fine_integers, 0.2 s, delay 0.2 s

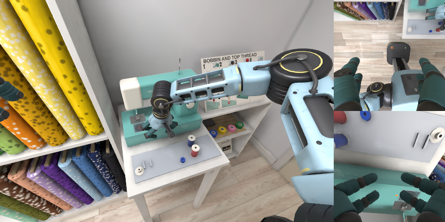R 503 -113 98, 20 4 -98, -17 98 0, 38, tips 19 -27 111, 19 27 111, -19 27 111, -19 -26 111. L 302 173 467, 0 0 -100, 0 -100 0, 112, tips 19 66 131, 19 -66 131, -19 -66 131, -19 66 131. Base. Head -18 42. Camera 132 -26 560, 71 -23 -67, -31 -95 0
50286,-11269,9802,-2584,29312,265,3773,1857,-2707,11137,1857,2685,11115,-1857,2655,11086,-1857,-2650,11080,30163,17336,46719,31397,23,-29,11170,1857,6611,13104,1857,-6610,13103,-1857,-6609,13104,-1857,6614,13101,0,0,0,-3150,7328

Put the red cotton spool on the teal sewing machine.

45125,-17887,10070,-5581,26540,1347,3781,1857,-2688,11117,1857,2641,11068,-1857,2667,11096,-1857,-2661,11090,30180,17359,46714,31409,22,-22,11170,1857,6611,13104,1857,-6610,13103,-1857,-6609,13104,-1857,6614,13101,-13,7,0,-3135,7326
